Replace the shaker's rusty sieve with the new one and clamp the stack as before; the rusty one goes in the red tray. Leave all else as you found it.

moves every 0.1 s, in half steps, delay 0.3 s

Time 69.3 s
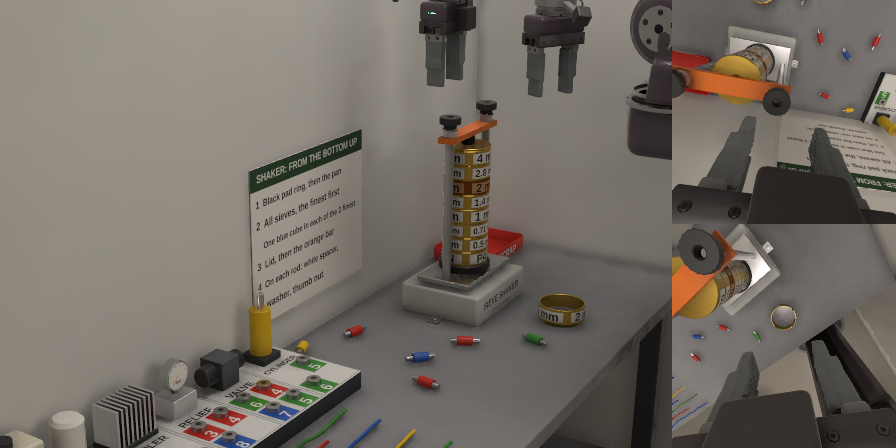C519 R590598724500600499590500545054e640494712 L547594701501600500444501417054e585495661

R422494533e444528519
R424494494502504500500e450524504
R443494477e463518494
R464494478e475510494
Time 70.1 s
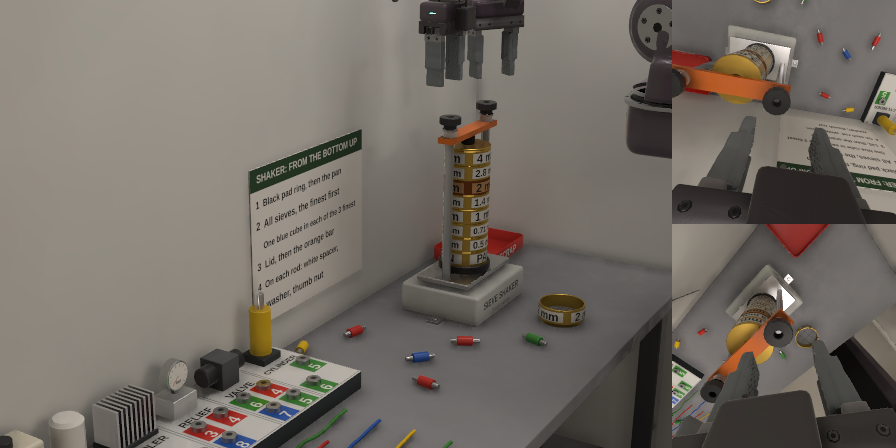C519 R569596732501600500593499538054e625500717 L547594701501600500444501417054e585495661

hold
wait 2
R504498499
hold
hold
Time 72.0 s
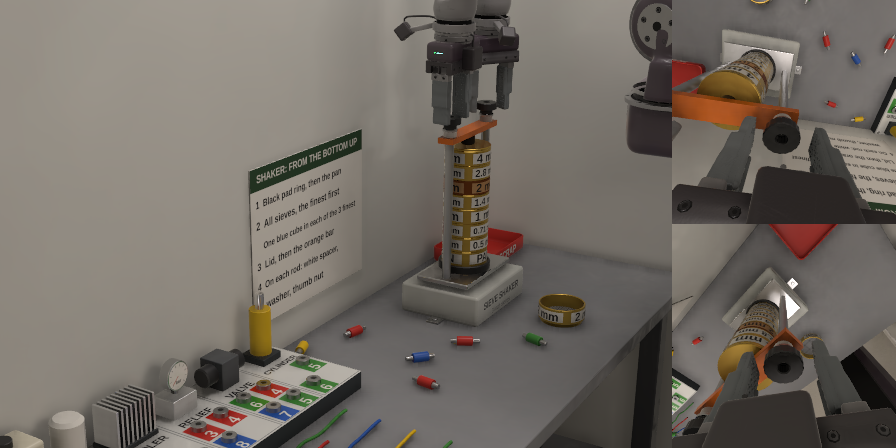C519 R568612733500600500593500538054e618508719 L550612702500600500443500418054e581502668

hold
R504498497500500500473 L502498500500500500473
hold
hold
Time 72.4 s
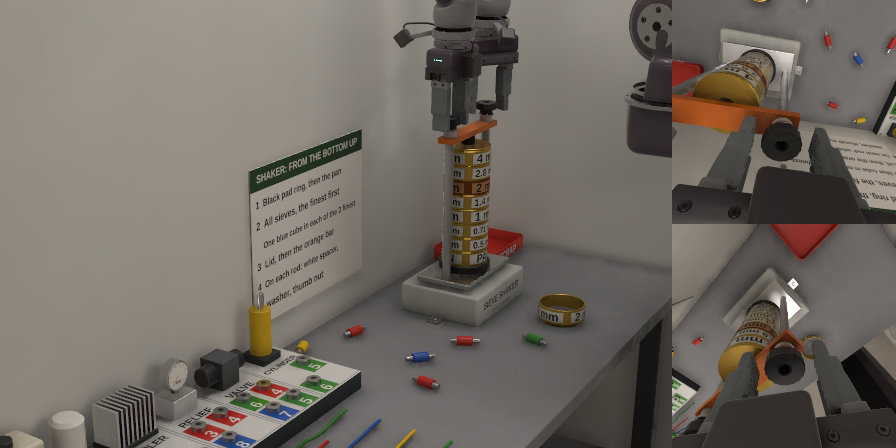C519 R568612733500600500593500538054e618508719 L550613702500600500443500418054e581503668

hold
R502498500500492500500 L499498496500492500500
R502498500500454500500 L499498496500454500500
R502498500500410500490 L499498496500412500490
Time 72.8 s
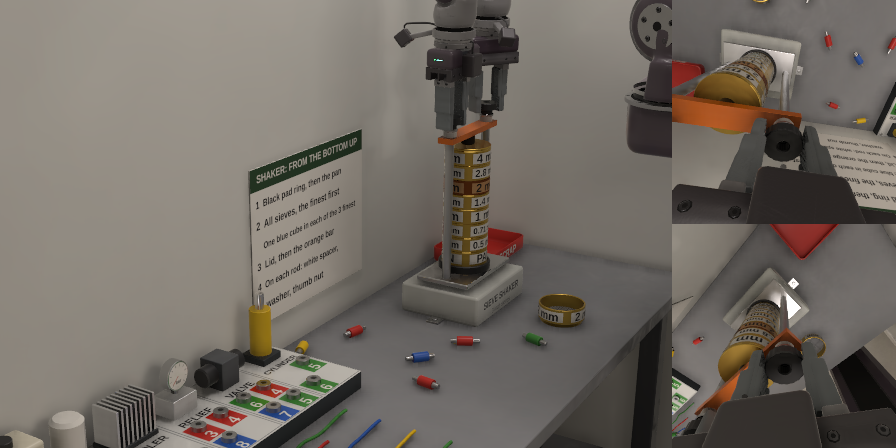C519 R568612733500600500593500538035e618508719 L550613702500600500443500418035e581503668

R502498500500388500500 L499498496500390500500
R502498500500384500500 L499498496502384500500
R504498501502386500500 L499498496502384500500
R504498501502386500500 L499498494502384500500
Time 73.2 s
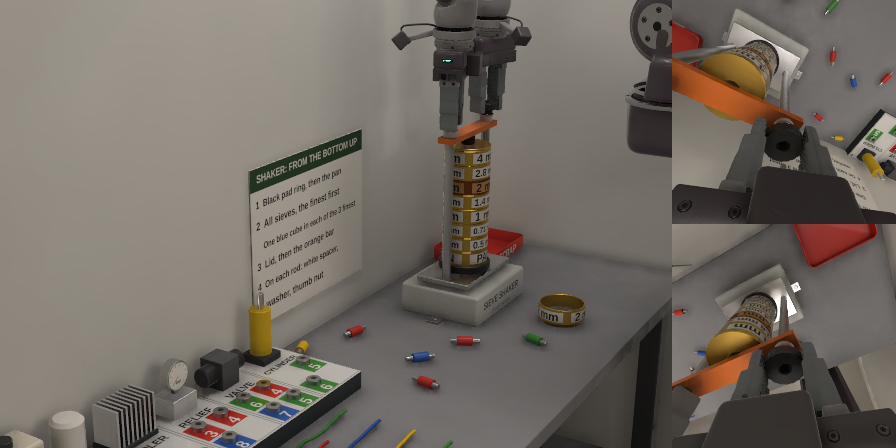C519 R568612733500600500560500580035e618508719 L550613702500600500492500400035e581503668

R504498501502384500500 L499498494502384500500
R504498501502384500500 L501498494502386500500
R504498501502384500500 L501498494502386500500
R502498502502384500500 L501498492500384500500
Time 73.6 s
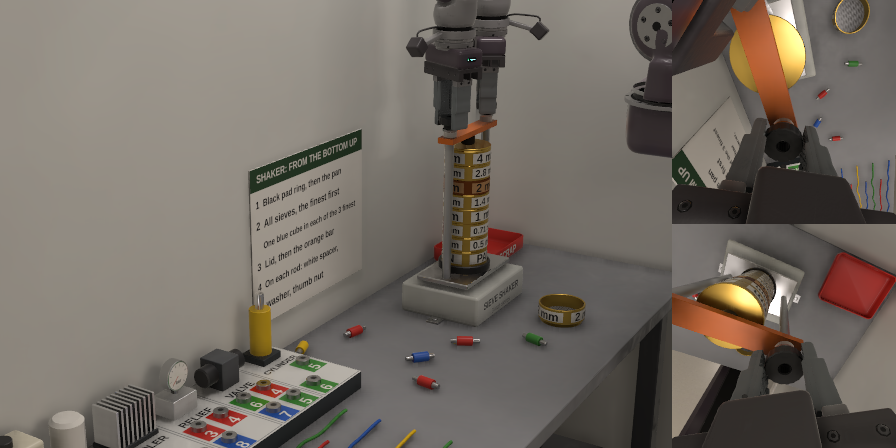C519 R568612733500600499471501596035e618508719 L550613703500600500576500435035e581503668

R503498504502384500500 L501498492500384500500
R503498504502384502500 L503498491500384500500
R503498504502386502500 L503498491500384498500
R503498504502386502500 L503498491500384498500
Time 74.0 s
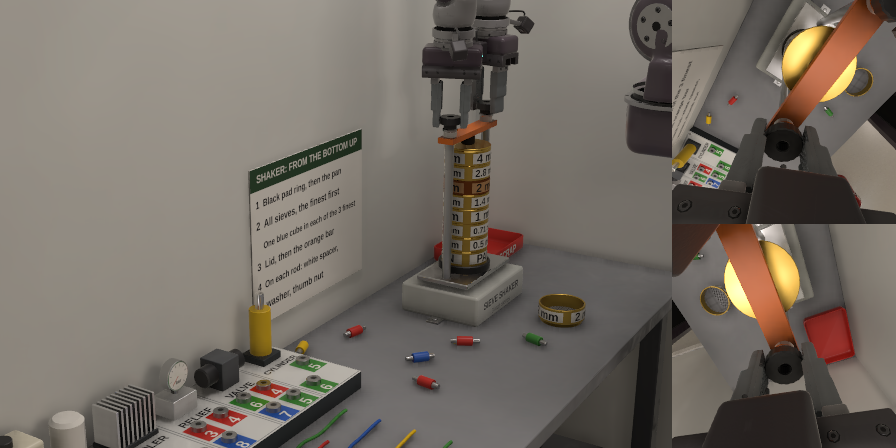C519 R568612732500600499415501552035e618508719 L549613703500600500600500502035e581503668

R503498504500384502500 L505498491500386498500
R501498504500384502500 L505498493502386498500
R501498504500384502500 L505498493502384498500
R501498504500392502500 L505498493502392498500
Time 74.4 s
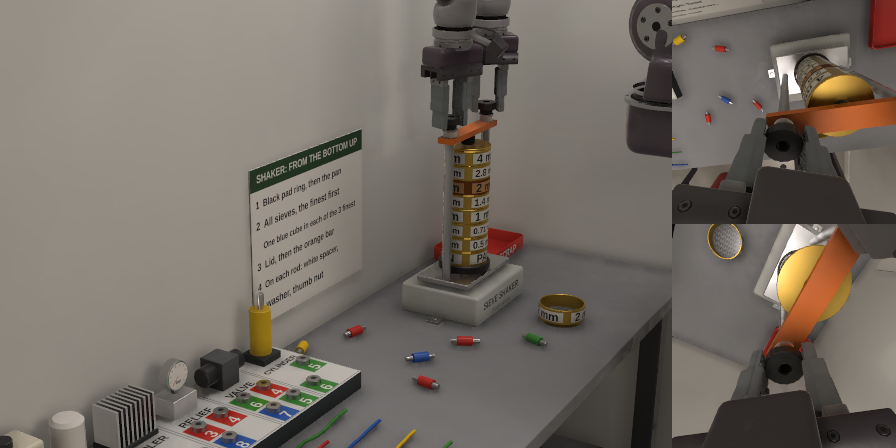C519 R568612732501600499408500462035e618508719 L549613703499600500557501582035e581503668

R500498502500430502500 L505498495502432498500
R500498502500480502512 L505498495502480498512
R500498502500542502500 L505498495502540498500
R500498502500588502500 L506498497502588498500
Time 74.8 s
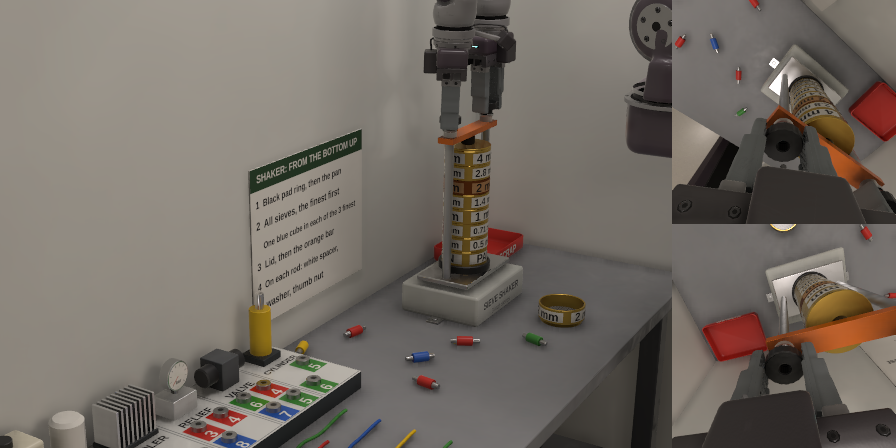C519 R569612732501600500445500416035e618507719 L549613702499600499501501600035e581503668

R500498502500610502500 L502498500500610500500
R500498502500614502500 L502498500500614500500
R501498504500614502500 L502498502500614500500
R502498502500614500500 L502498502500614502500
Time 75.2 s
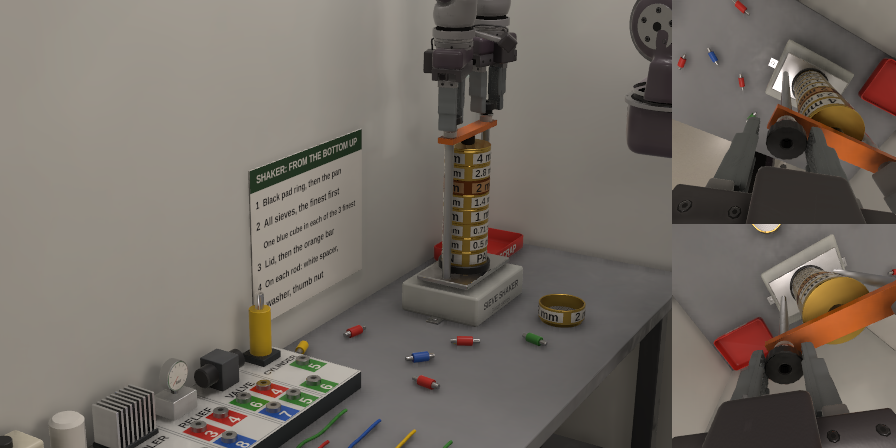C519 R568612732501600500407500463037e618508719 L550613702500600500558500581047e581503668

R502498498500614500500 L502498500500614502500
R502498498500614500500 L502498498498614502500
R502498498500614500500 L502498498498614500500
R502500500500614500500 L502498498498614500500
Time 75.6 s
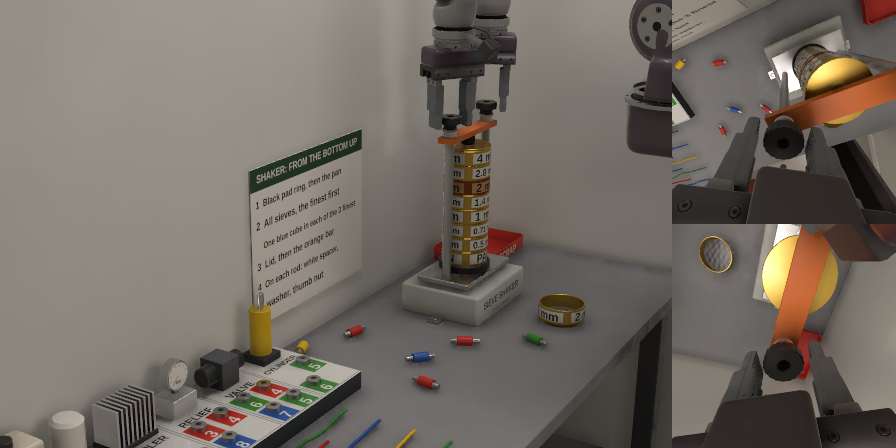C519 R568612733500600500406500535047e618507720 L550612702500600500598500521047e581503668

R502500500500614500500 L502500498500614502500
R504498499500614500500 L502498500500614502500
R504498497500614500500 L502498500500614500500
R502498498500614500500 L502498500498614500500
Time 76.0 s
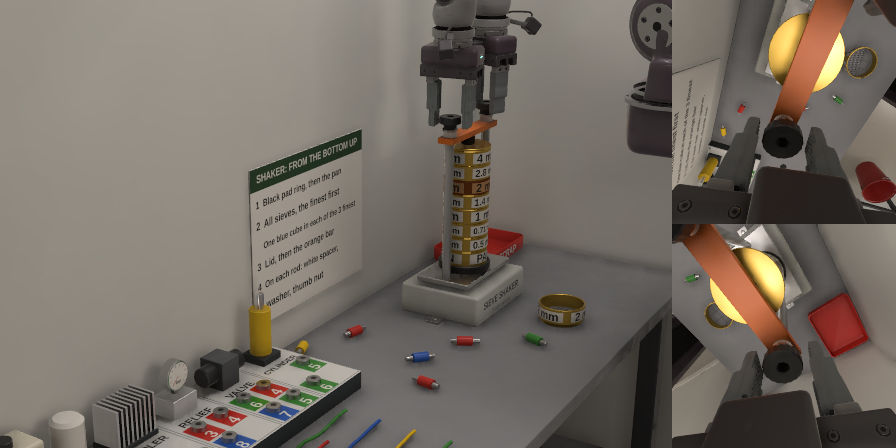C519 R568612733500600500463500593047e618507720 L549613702500600500581500442047e581503668

R502498498500614500500 L502498498500614502500
R502498500500614500500 L502498498500614502500
R502498500498614500500 L502498498500614502500
R502498500498606500500 L502498500500606500500
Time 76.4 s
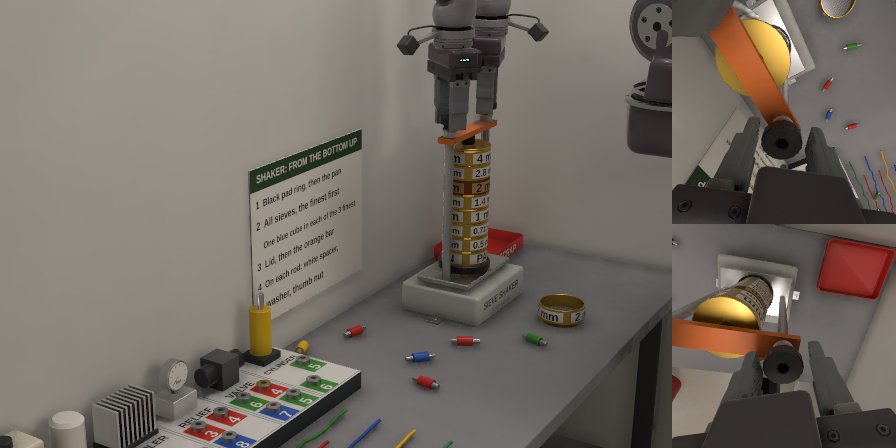C519 R568612733500600500554500584047e618507719 L550612702500600500500500400047e581503668

R502498498500568500500 L502498500500566500500
R502498498500518500483 L502498500500518500483
R502498498500458502500 L502498498500458500500
R502498500500410502500 L502498500500410500500
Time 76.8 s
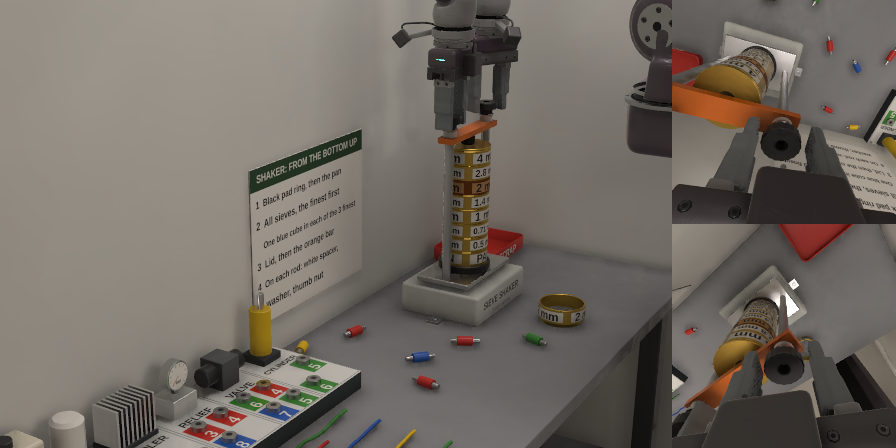C519 R568612733500600500592500539047e618507720 L550612702500600500444500417047e581503668

R502498500502388500500e504506499 L501498496500388500492e498500500
R504498499502384500500 L501498496500384500500
R504498499500384500491 L501498496500384500500
R504498501500384500500 L501498496502384500500
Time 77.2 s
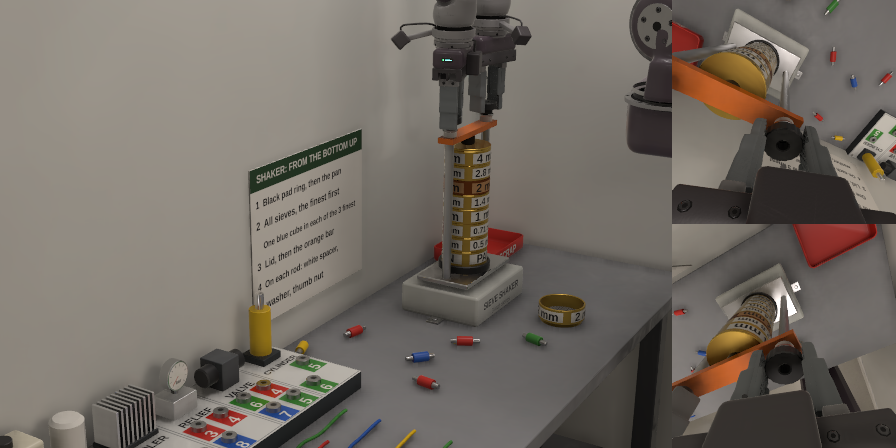C519 R568612733500600500561500579035e618508719 L550612702500600500492500400035e582503668

R504498501502384500500 L501498494502384500500
R504498501502384500500 L501498494502384500500
R504498501502384500500 L501498494500384500500
R505498503502384500500 L501498494500384500500
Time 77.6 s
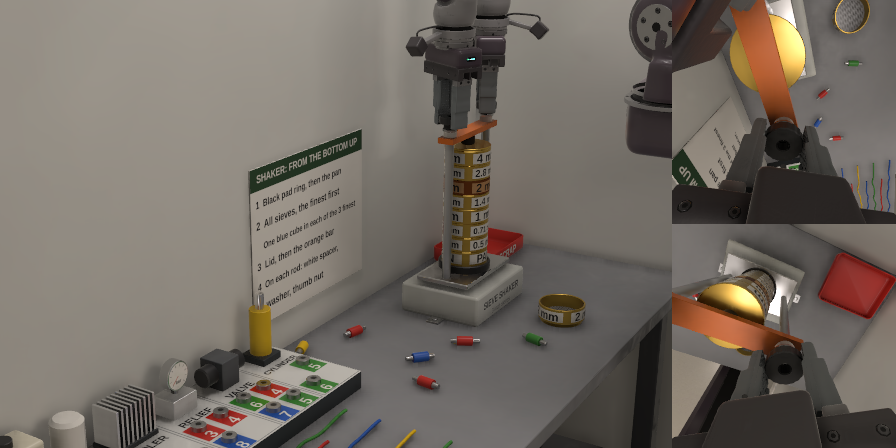C519 R568612733500600499472500596035e618508719 L550612703500600500576500435035e582503668

R505498503502384500500 L503498493500384498500
R503498504502384502500 L503498493500384498500
R503498504502384502500 L503498493500384498500
R503498504502384502500e500502502 L503498493500384498500e492496503
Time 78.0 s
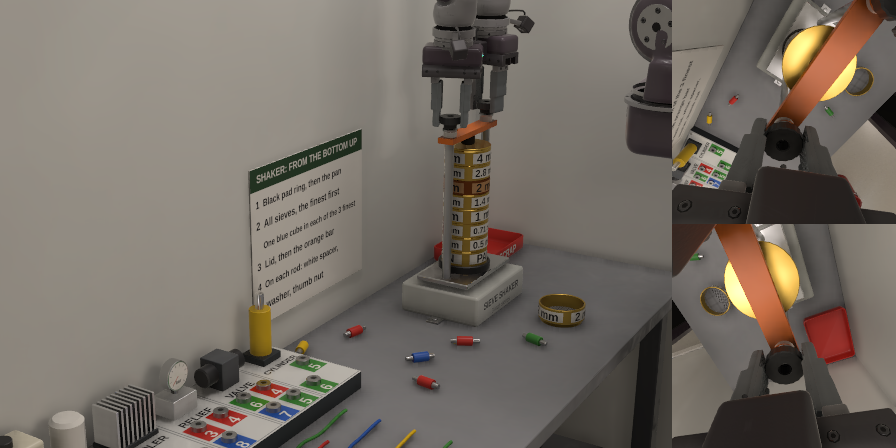C519 R568612732500600499410500543035e618508719 L549612703499600501599501513035e582503668

R503498504500384502500 L503498493502384498500
R501498504500384502500 L503498493502384498500
R501498504502384502500 L505498493502384498500
R501498504502392502500 L505498493502392498500
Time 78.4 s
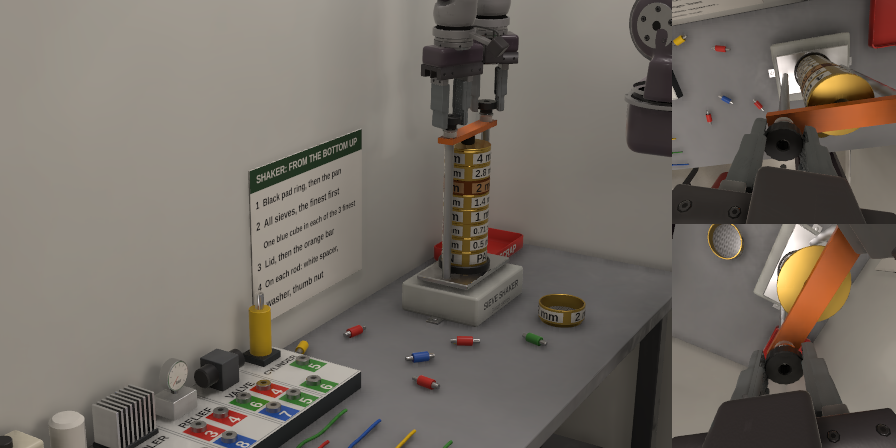C519 R568612732501600499404500472035e618508719 L549612703499600500565501576035e581502668

R501498504500430502500 L505498495502430498500
R499498504500472502500 L505498495502472498500
hold
hold
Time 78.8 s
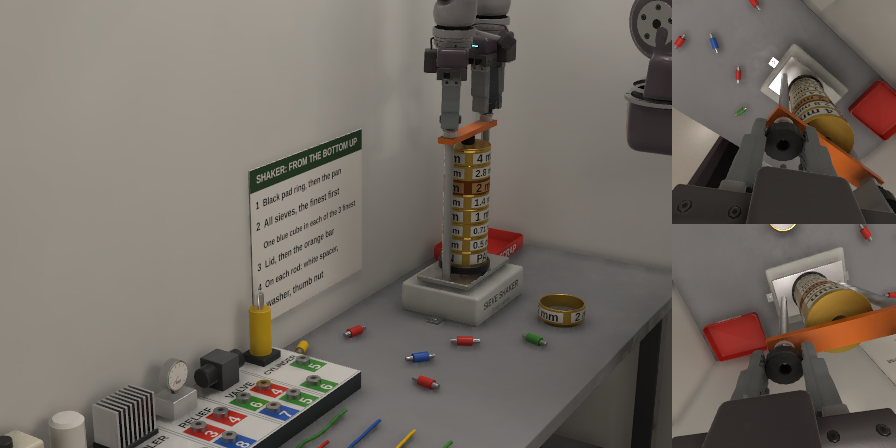C519 R569612732501600500445500416035e618507719 L549612702499600499501501600035e581503668

R502498500500500500500 L502498500500500500500
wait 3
R500498502500546502512 L504498497500546500512
R500498502500592502500 L503498495500592500500
R500498502500612502500 L504498497500612500500
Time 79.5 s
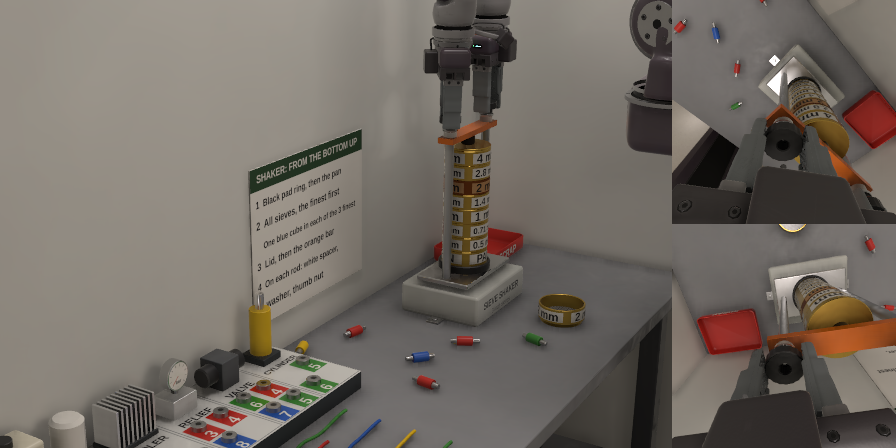C519 R569612732501600500444500417035e618508719 L549612702499600500502500600040e581503668

R502500500500614500500 L504500499500614500500
R502498500500614500500 L502500500498614500500
R502498498500614500500 L502498498498614502500
R502498498500614500500 L502498498500614502500
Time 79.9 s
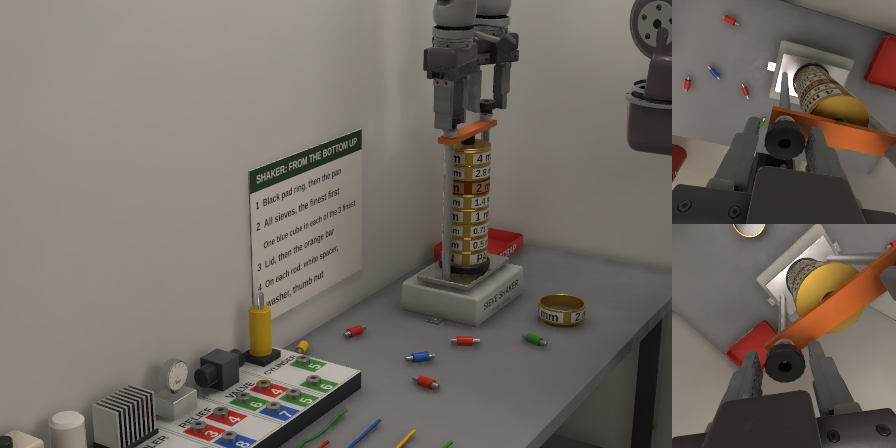C519 R568612733500600500404500473047e618507719 L550612702500600500567500575047e581502668

R504498497500614500500 L502498500500614500500
R504498499500614500500 L502498500498614500500
R502498500500614500500 L502498500498614502500
R502500500500614500500 L502498500500614502500
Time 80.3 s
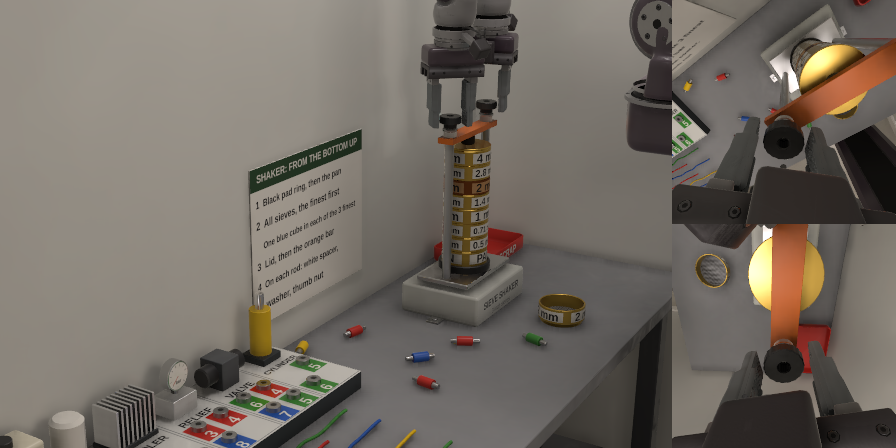C519 R568612733500600500416500554047e618507719 L550612702500600500600500500047e581503668

R502498498500614500500 L502498500500614500500
R504498497498614500500 L500498500500614502500
R504498497498614500500 L500498500500614502500
R502498500500614500500 L502498500498614502500
